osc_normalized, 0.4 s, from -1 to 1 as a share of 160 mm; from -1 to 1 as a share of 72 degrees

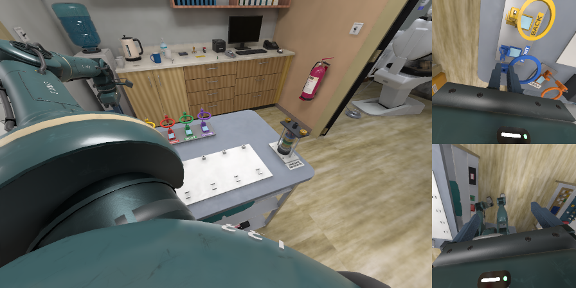R 352 -224 359, 0 0 -100, 0 -100 0, 110. L 163 787 168, -1 -1 -100, -40 -92 1, 14. Base. Head 46 44. Camera 86 60 544, 50 52 -69, 72 -69 0

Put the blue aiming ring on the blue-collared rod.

[0.000, 0.000, 0.000, 0.000, 0.000, 0.000, -1.00, 0.002, 0.019, -0.023, 0.000, 0.000, 0.000, 0.87, 0.000, 0.000, 0.000, 0.000, 0.000]
